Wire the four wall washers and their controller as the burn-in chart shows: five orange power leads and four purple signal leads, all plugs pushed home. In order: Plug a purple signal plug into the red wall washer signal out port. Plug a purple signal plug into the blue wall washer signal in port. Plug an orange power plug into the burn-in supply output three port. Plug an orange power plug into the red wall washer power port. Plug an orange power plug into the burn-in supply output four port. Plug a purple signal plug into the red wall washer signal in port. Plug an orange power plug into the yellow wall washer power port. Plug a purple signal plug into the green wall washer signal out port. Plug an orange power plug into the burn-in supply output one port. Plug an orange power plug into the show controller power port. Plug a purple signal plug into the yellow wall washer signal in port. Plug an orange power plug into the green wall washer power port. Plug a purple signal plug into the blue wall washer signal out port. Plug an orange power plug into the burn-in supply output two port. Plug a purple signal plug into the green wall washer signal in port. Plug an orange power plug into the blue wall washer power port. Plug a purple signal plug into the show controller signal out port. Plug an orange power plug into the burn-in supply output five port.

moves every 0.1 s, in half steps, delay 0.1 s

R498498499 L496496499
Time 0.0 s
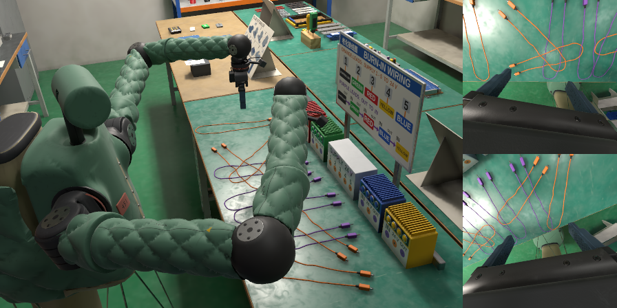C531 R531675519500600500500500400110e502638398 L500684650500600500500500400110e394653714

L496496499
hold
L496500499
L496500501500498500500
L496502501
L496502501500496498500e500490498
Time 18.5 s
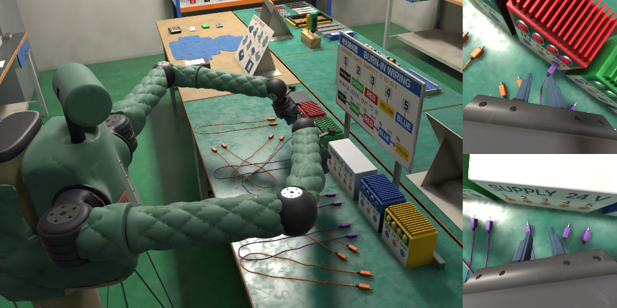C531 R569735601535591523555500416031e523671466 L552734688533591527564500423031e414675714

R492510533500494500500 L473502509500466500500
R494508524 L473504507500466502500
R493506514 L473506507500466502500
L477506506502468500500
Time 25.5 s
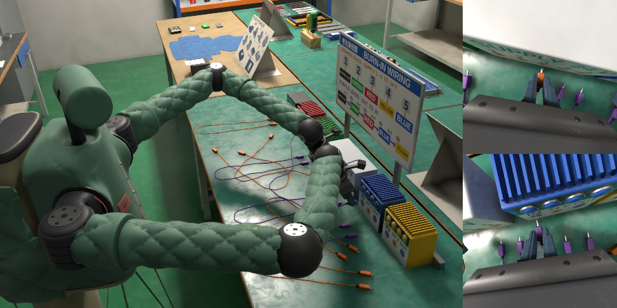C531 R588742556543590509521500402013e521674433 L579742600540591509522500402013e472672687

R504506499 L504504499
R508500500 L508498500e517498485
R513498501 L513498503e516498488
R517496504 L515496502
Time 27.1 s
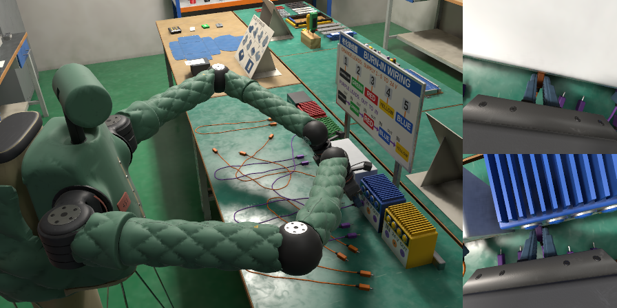C531 R593744557543590509521500402013e521674436 L584744601540591509522500402013e474672685

L495496497
R495496497500500500518 L495496497500500500518
hold
hold
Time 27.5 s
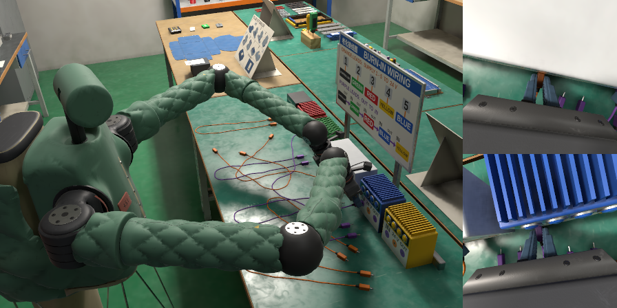C531 R593744557543590510521500402021e521674435 L583744601540591509521500402031e474672686

hold
R497494497 L496492499
R486476495 L487474497
R471454491 L472452495
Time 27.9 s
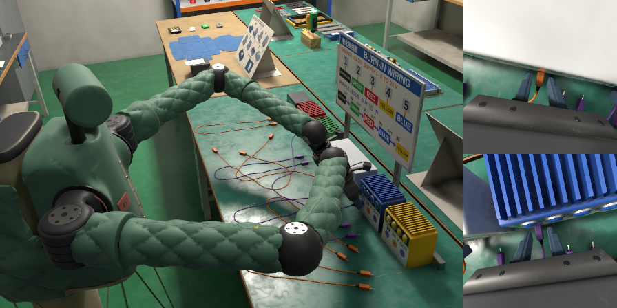C531 R592743556543590510521500402031e521674434 L582743601540591508522500402031e473671686

R448432480 L445432493e481480513
R428424468 L422424495e467476523
R414426460 L406426497502500500500e458482529
R409436457499500502500 L401436498e452486532
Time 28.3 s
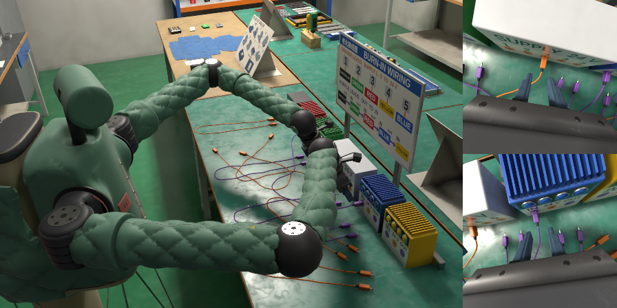C531 R579729551544589510521500402031e518665425 L568729600541591509522500402031e465666692

R408444453 L397444501e450486531
R410448452499500504500 L397446501500500500500
R413450456 L403450500
R418452459 L409454498
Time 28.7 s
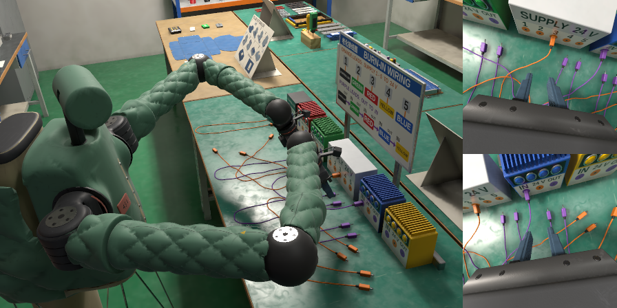C531 R560718542542590509521500402031e514659413 L548718601541591509521500402031e453664699

R434462467 L428462500
R452472475 L446470499
R476484485 L471486499
R490494494
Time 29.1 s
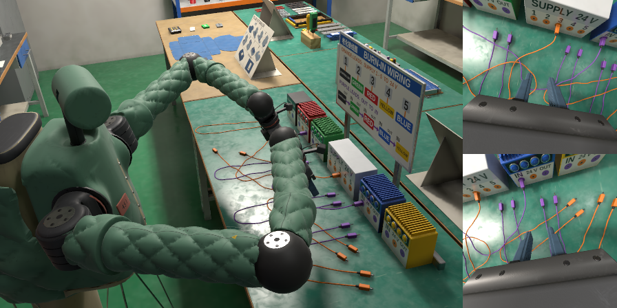C531 R550712537542590509522500402031e511655407 L536712601541591509521500402031e447663702

hold
hold
hold
hold
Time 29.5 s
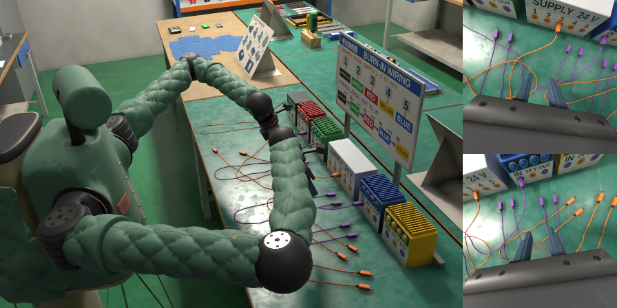C531 R550712537542591509521500402031e511655407 L536713601541591509522500402031e446664702

R494498500503502503500
R491500504507504504500e502508501
R487502507512506507500e502508500
R484500510515508509500e501508498
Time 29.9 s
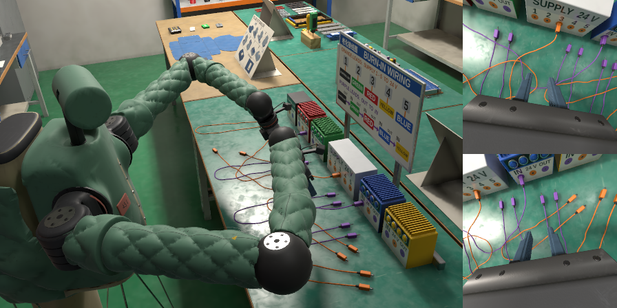C531 R549713538539591512519505402031e510656406 L536713601541591509522500402031e446663702

R481500513517512512500e501512498
R476502518520514516500e502512500
R472500521526516520500e499510496
R469498524529520524500e499510494
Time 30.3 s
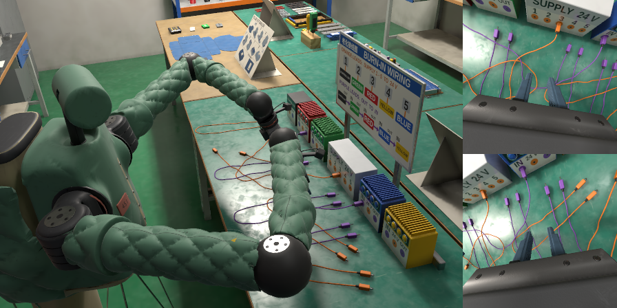C531 R545714542531593522508520402031e510656405 L536713601541591509522500402031e446663702

R466496527532522527500e498514492
R462490530532526531500e500518490
R461486532535528534500e498514490
R459480535536532538500e498516490 Le507496496
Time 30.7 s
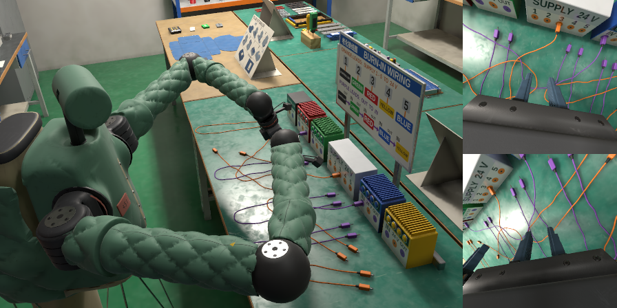C531 R538713548517591538484541410031e509657402 L536713601541591509522500402031e446663702

R457474535537536542500e498516490
R458468537539538548500e497516488
R460462537540540552500e496520484
R466452535541542558500e496526483
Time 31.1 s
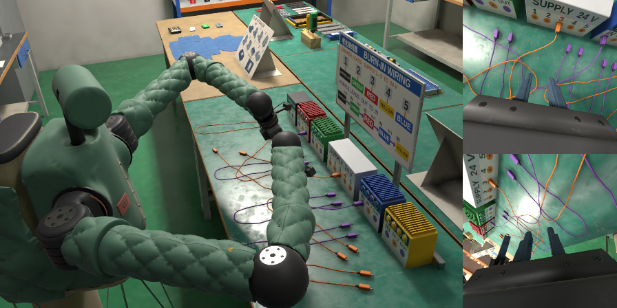C531 R529707556501581559447551432031e508659399 L536713601541591509522500402031e446663702

R469442534543544564500e493522481
R475438531542544568500e494522483
R482430527541546572500e494524483
R490422525540546579500e496528483
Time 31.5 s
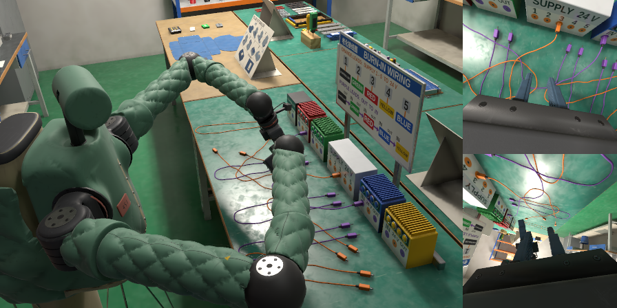C531 R525695563491558581410531468031e505660395 L536712601541591509522500402031e446662702

R499416521542546584500e494526485
R508412516541546589500e495524487
R521412511542546595500e495526487
R532410504543544597500e498526490
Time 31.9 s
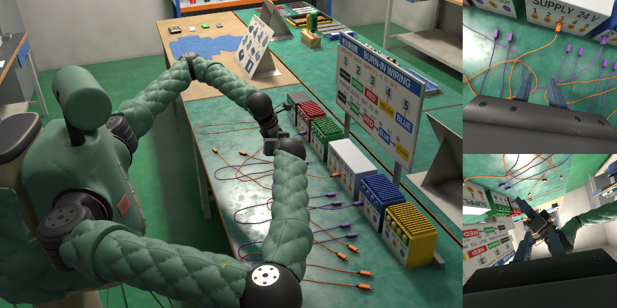C531 R527678567494527596403474501031e503661391 L536712601541591509522500402031e446663702

R546416495544544600500
R558422484544542602500
R569432472547540604500
R577444462549540603500
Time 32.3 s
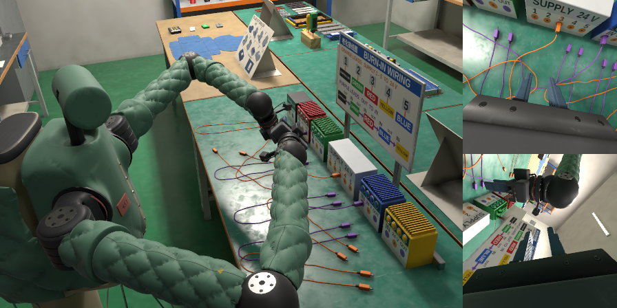C531 R538662565514499599447416507031e502663387 L536713601541591509522500402031e446663702

R583458452550540603500e495528487
R583472446550540601500
R585486437552540600500e495522489
R583502430554540600500e495526489
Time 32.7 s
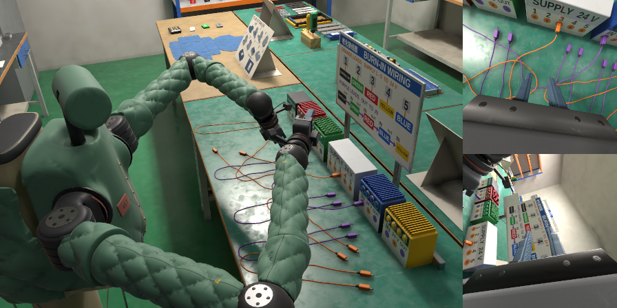C531 R556657554547488588515403479031e500666384 L536713601541591509522500402031e446663702

R581518422555542596500e496524491
R574534418556544591500e493514487
R565546414555546589500e493510487
R550556413552546584500e493512489
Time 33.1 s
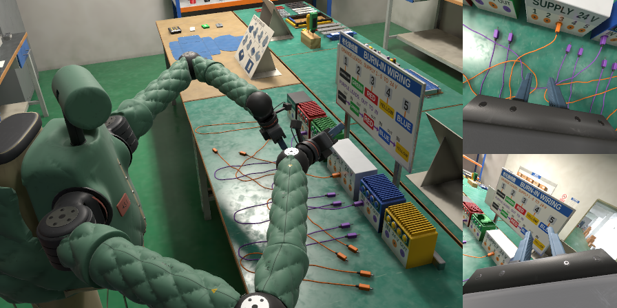C531 R571664538575499566555446436031e497669380 L536713601541591509522500402031e446664702

R540560414550548578500e496510493
R528570413549550574500e497516495
R516572414546552569500e497512495
R505580412541556566500e497508495
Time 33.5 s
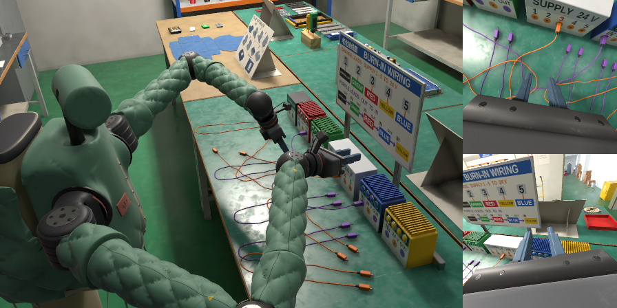C531 R578677521588524541541502409031e495671377 L536713601541591509522500402031e446662702

R498580416534556562500e500504500
R490580420527556559500e503502505
R483576424520556555500e506498509
R476572428513554550500e506494509
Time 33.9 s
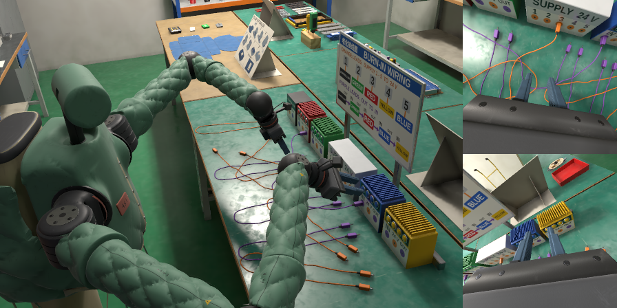C531 R577694505583554515497530405031e494670376 L536713601541591509522500402031e446662702

R468562432508552548500e506492509
R462552437505548544500e507494511
R457542445501546539500e509496510
R457534451500540533500e509500512
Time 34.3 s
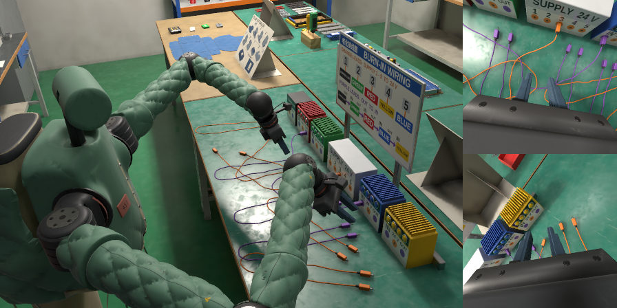C531 R570706492564577492456528414031e495669377 L536712601541591509522500402031e446663702

R458528457498536532500e509498510
R460522463495530528500e509496512
R466514469492526525500e513494517
R468510473493522522500e510494514
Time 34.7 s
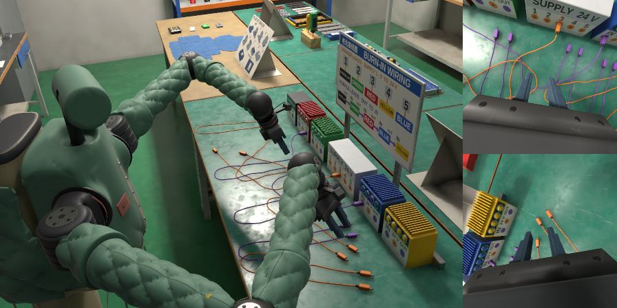C531 R562711484544587478434514426031e495667378 L536713601541591509522500402031e446663702

R471506476494520518500
R474502478494516516500
R477500483495512514500
R483498488496510509500
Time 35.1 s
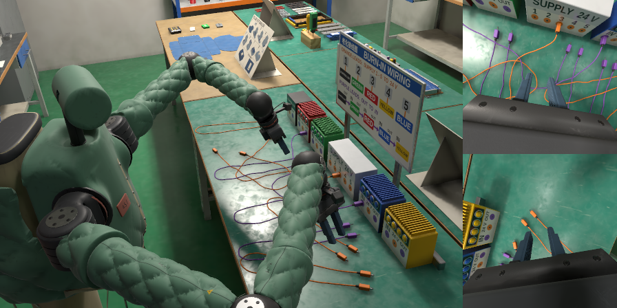C531 R557712480531590470425503434031e496666379 L536713601541591509522500402031e446663702

R487498491496506507500
R492498494497504503500
hold
hold
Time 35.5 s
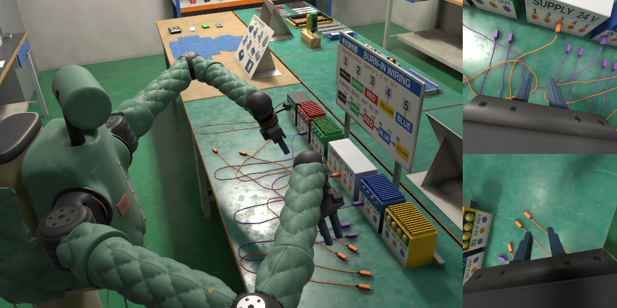C531 R556712479527590467422500437031e496666379 L536713601541591509522500402031e446663702

hold
R503504505e510494514 L497502521500494498500
R510512514e514482521 L496508549500486498500
R516518525e520480532 L493516578500478500500
R520522530e523492535 L491520595502474500500
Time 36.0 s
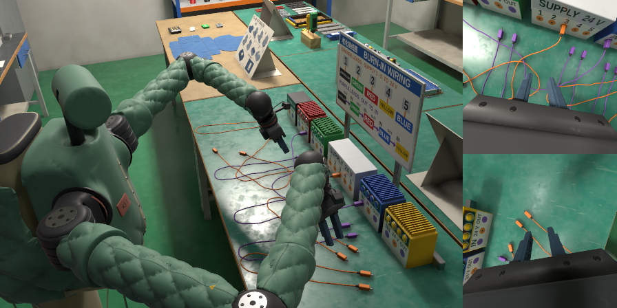C531 R557714481527590467422500437031e498663382 L536714607541591511528499404031e440665705

R525526533e526504537 L492522607502472500500
R526528531 L492522607500472500500
R524528531 L493522605500472500500
R524528531 L493522603502472500500
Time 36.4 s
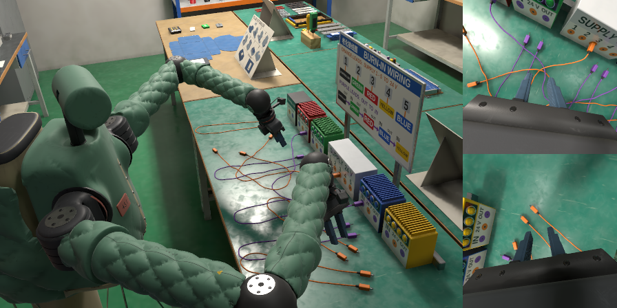C531 R563720488527590466422500437031e503664389 L535719629537591519546499411031e425670711

R524528531 L491522605502472500500
R524526531 L491522605500472500500
R524526531 L491522605500472500500e457510509
R525528533 L492522607502472500500e463506507
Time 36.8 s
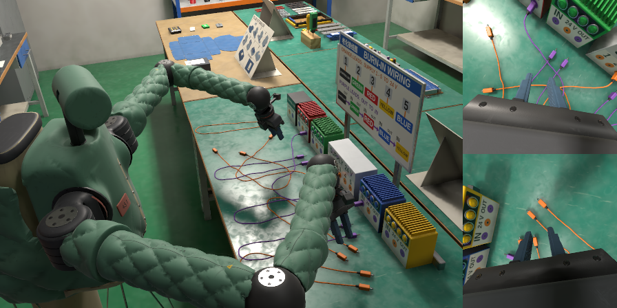C531 R568726495527590467422500437031e507667397 L533725651533591526563500422031e413674714

R525526533 L491520603502472500500
R523526533 L491524605502470500500
R525524533 L493524605500472500500
R525526533 L491524605500472500500
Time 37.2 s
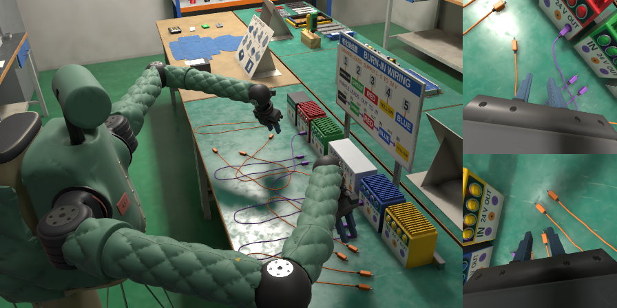C531 R573732502527590467422500437031e511670405 L532730673527591533577500436031e405676715

R522522530e520514547 L493524595502474500500
R521520528 L492526582502476500500
R517512520502500500500 L493522564502484500500
R510510516 L495516547500490500500
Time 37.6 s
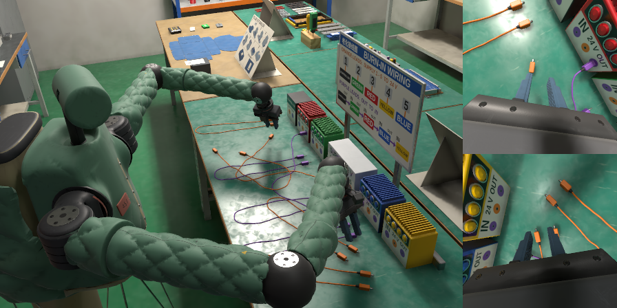C531 R579737509527590467422500437031e514673411 L531737693520591537587500451031e400678716

R506502507 L498506523
L498500507
hold
hold
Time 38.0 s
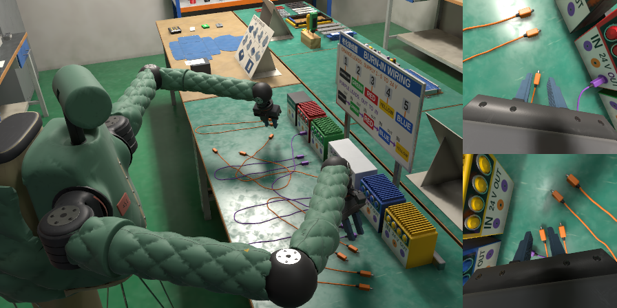C531 R580739510527591467422500437031e515673412 L531739697519591537588500453031e400678716

R494512501500498500500 L497510497
R493530504500496500500 L497528497
R493546504500494500500 L495544497502502500500
R494550501500494500500e505526513 L495548497
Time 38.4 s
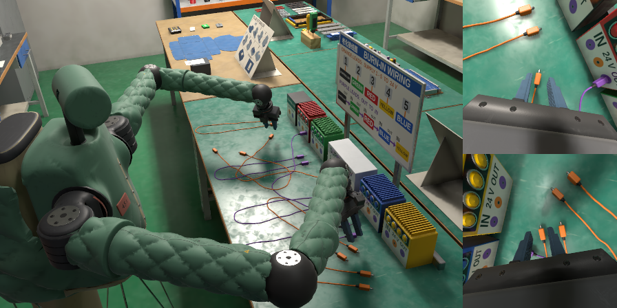C531 R579743511527591468423500436031e515676413 L531743697519591537588500453031e400679716

R494544501 L497542497
R496530501 L497530497
R498518499 L498516499
R498510499 L498508499
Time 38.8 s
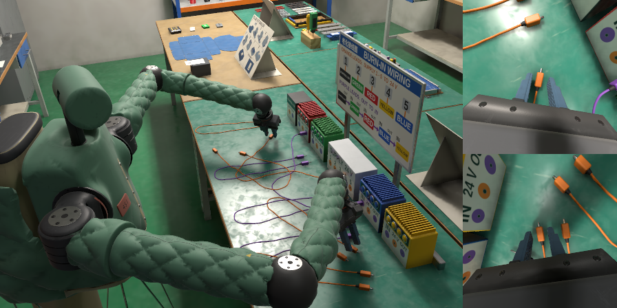C531 R579751511528591468425500434031e515679413 L530751697520590538588501453031e400680716

hold
hold
R498498499500500500469 L500496498500500500469
hold
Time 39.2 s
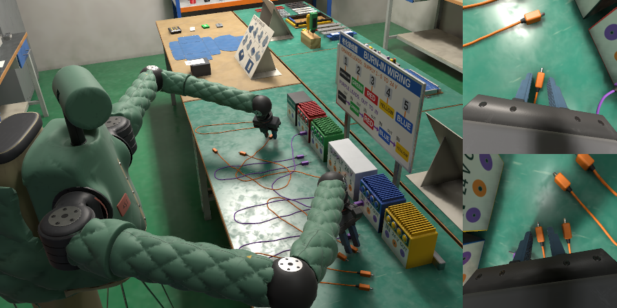C531 R579752511528591468425500434031e515680413 L530752697520590538588500453031e401680716

hold
hold
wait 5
R498472500 L497476497
R496448507500498500500 L497456495500502500500
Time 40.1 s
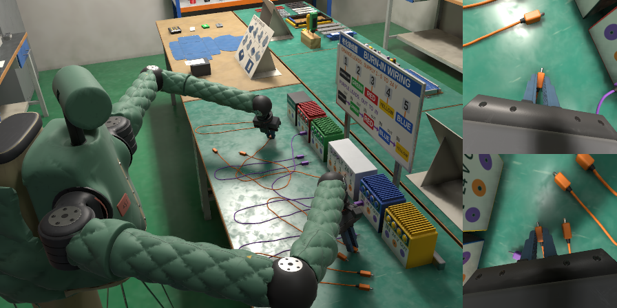C531 R579752511528591468425499434013e515679413 L530752697520591538588501453013e401680716

R493430529502484500500e507468521 L500446494500512500500e508496500
R492432549500472500500 L505452495500522500500e500492500
R494444574500464500500 L511458495500528498500
R495468586500462500500 L516464496500528498500
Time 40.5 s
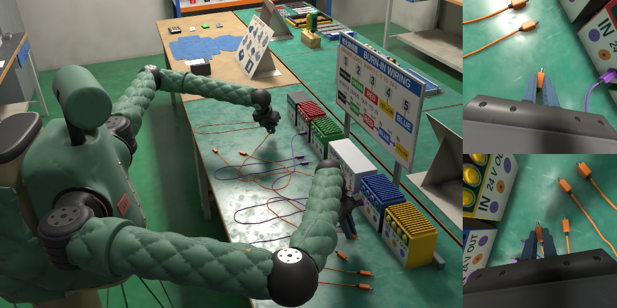C531 R578739519532591472434500425013e517672418 L531743696524591535583500444013e398678716

R496486592500462500500 L521472495500530500500
R497492594502462500500e516500566 L527476493500530500500
R495498596502462500500 L531480492500532500500e522498499
R495496596502462500500 L532484494500532500500e526492498
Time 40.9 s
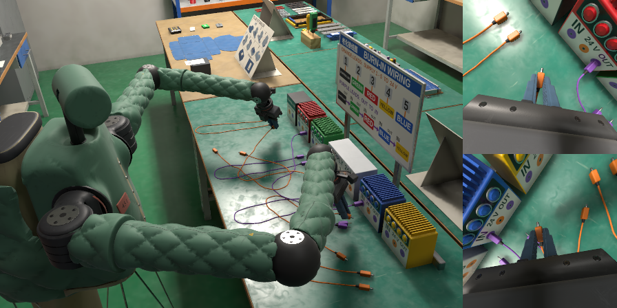C531 R577737538538591482457500410013e520671429 L536738695531591529569500428013e398680716

R495494596502462500500 L534486496500532498500e528484497
R494502592500462500500 L532498496500530498500e528498497
R495498594500462500500 L534496496500530498500e530498497
R497496596502462500500 L536494497502530500500e534498496
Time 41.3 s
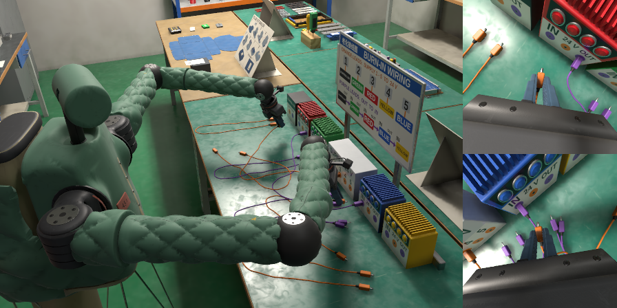C531 R577737558541591492483499402013e522670442 L544737695537591521551500414013e401677716

R497498596502462500500 L536496497502532500500e536496495
R500498593501462498500 L534496498500530500500e536496495
R504496590501464498500 L531496499500528498500e534496496
R509498578502470500500e500528568 L529496499500526498500e533496494
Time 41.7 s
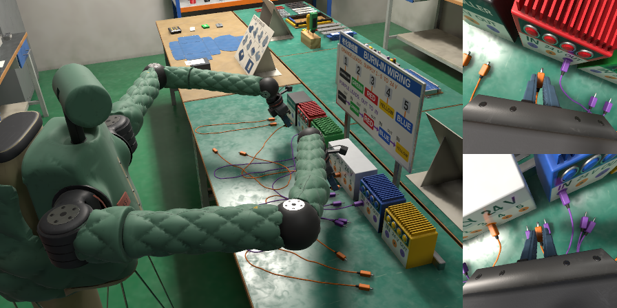C531 R577737578542591503509499400013e523671455 L551737695540591513532500405013e406677715

R518498557500480500500 L531496500500518500500
R523500535500490500500 L531496500
R519498518 L521498501
hold
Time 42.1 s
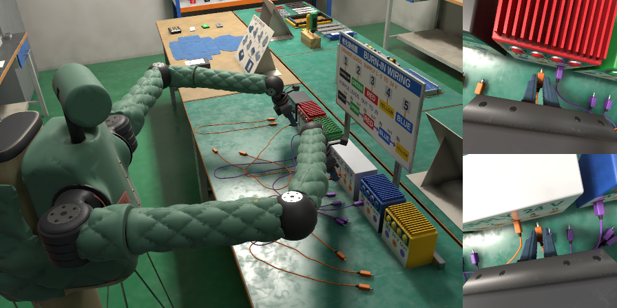C531 R581738589541591509522500402013e523674463 L558738695541591509522500402013e411676714

hold
hold
hold
hold
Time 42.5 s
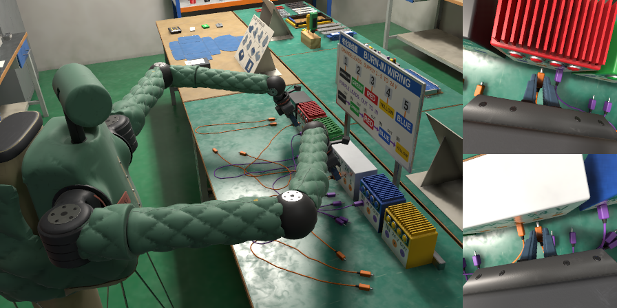C531 R582738589541591509522500402013e523674463 L558737695541591509522500402013e411676714

hold
hold
hold
hold
hold
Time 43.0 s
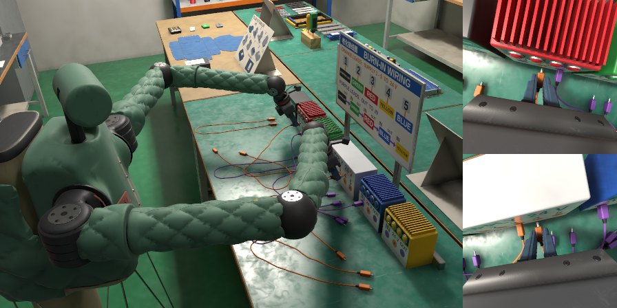C531 R582738589541591509522500402013e523674463 L558738695541591509522500402013e411676714

R498508499501500498500 L497508497
R500522498 L497522497500500502500
R500528498 L500528498
R502522500 L502522500
R502512500 L502512500
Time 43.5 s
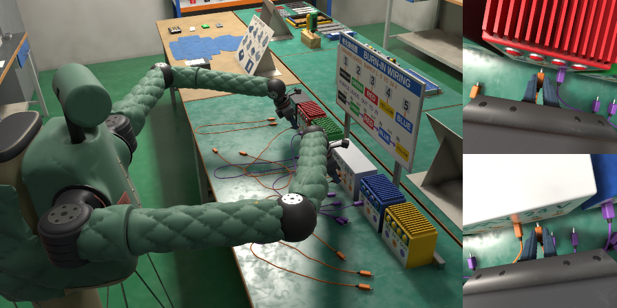C531 R582743589542590509522500402013e523677463 L558742695540591509522500402013e412677714

R502504500 L502504500
R506498500 L508498500
R513496501 L513496501
R517496502 L516496500
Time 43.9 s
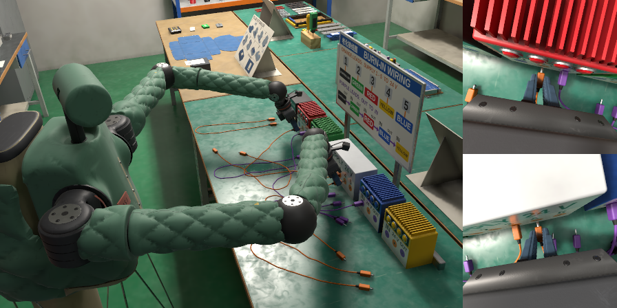C531 R583744590542590509522500402013e523678464 L560744696541591509522500402013e414677714

R519496501 L517496502
R521496503 L519496503
R523498502e498504525 L522496505e525502494
R519498503e500502518 Le527492493
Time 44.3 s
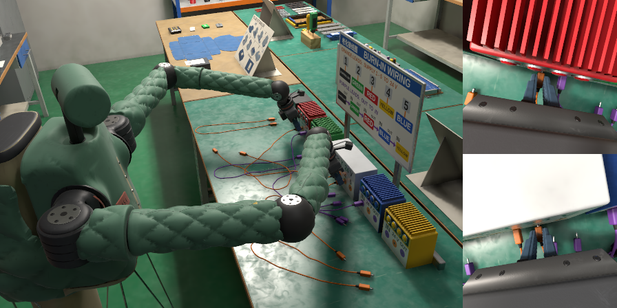C531 R586744590540591509522500402013e523679466 L562744696539592509522500402013e417677713

hold
hold
hold
R504496499 L502496500
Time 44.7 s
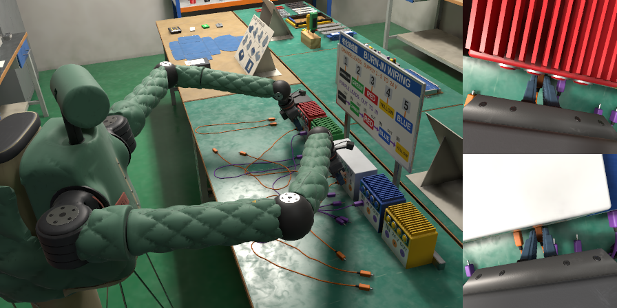C531 R586744590540591509522499402013e523678467 L562744696539592509522500402013e418675713

R497496497 L495496497
R495496497 L493496498
hold
hold
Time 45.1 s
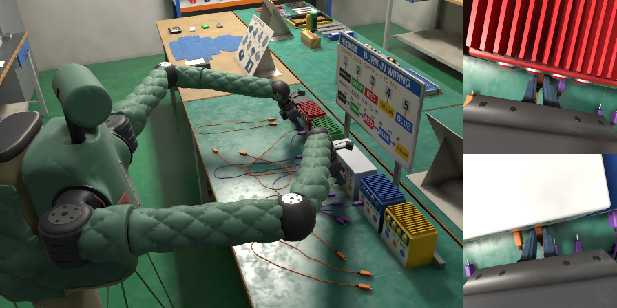C531 R586744590542590509522500402013e523678465 L562744696541591509522500402013e416676713

R497496497500500500518 L497496497500500500518
hold
hold
R497496497
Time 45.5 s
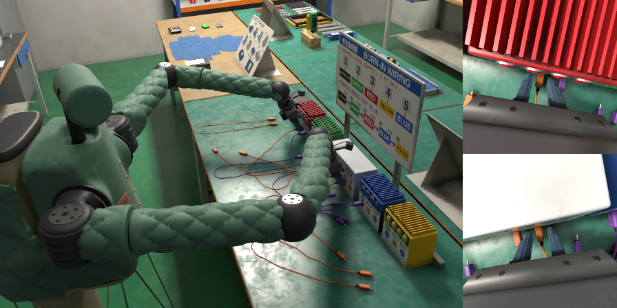C531 R586744590541591509522500402031e523678465 L562744696541591509522500402031e415676713

R495492497 L495492497
R488476493 L493484496
R479458483500502500500 L488472493
R470448454500514500500e500474475 L484460484500502500500
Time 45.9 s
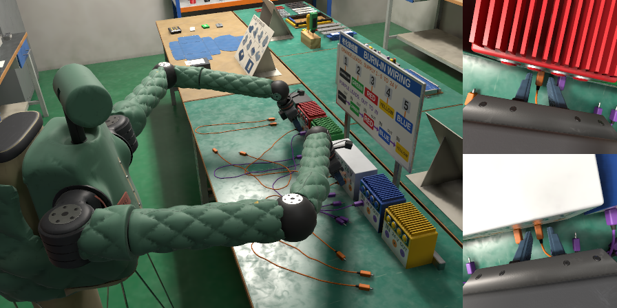C531 R584741589542591509521500402031e523676463 L561742696541591509522500402031e414676714

R469452425500528500500 L481456472500504500500e502498500
R472466404500536500500 L484462459500506500500
R479478398500538500500 L490466451500506500500
R482498393500540500500 L492484442500508500500
